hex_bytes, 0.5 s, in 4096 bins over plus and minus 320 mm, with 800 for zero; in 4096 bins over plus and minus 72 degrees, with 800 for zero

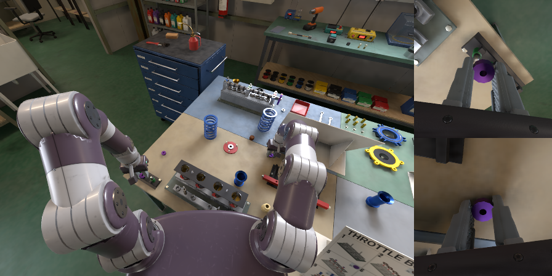R 390 827 513, -1 100 0, -99 -1 14, 26. L -291 666 308, 0 100 0, -99 0 -15, 26. Base. Head 0 52. Camera 1604, 0 79 61, 100 0 0

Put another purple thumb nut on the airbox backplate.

83C812649800800800D3E800800800800800800FFF800800800800800
